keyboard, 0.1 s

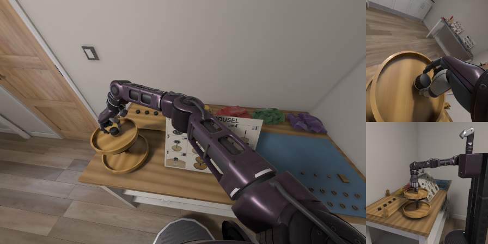R -306 410 351, 0 100 0, -96 0 -27, 22, tips 6 15 105, 21 64 106, 5 37 59, -8 35 52, -18 34 47. Base. Head -16 46. Camera 630, 0 72 70, 100 0 0

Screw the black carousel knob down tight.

> x13 thumb 1 3 0 index -1 -2 -1
